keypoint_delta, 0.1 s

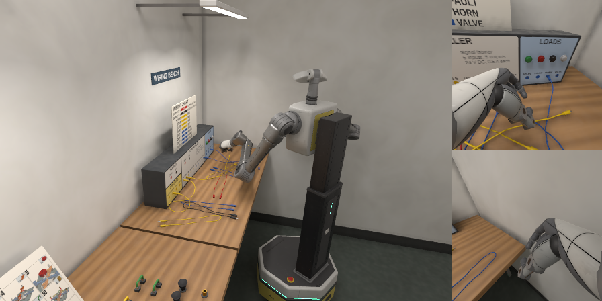R 502 749 2230, -59 80 -9, -15 0 99, 12, tips 16 31 123, 18 71 124, 7 47 80, -11 43 71. L 26 810 2026, 9 80 59, 99 0 -15, 12, tips 16 -30 122, 18 -71 123, 6 -47 80, -11 -43 71. Base. Camera 932, 1 37 93, 100 -2 0

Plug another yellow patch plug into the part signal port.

R500500500500501495499501504t500500500i500500500m500500500r500500500 L516511554504500501495500501t500500500i500500500m500500500r500500500 B500500500
